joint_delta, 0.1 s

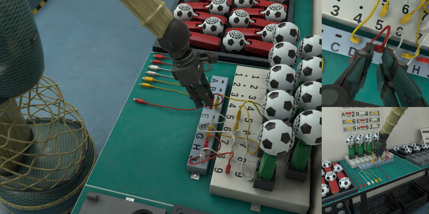R joints 146 -6 -12 103 22 -23 -12, 824 -302 112, 37 -8 -92, -19 -98 1, 17. Torso joints 518. Camera 798 -1071 889, -9 68 -73, 100 8 -5

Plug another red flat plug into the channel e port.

R480507507503504542497492
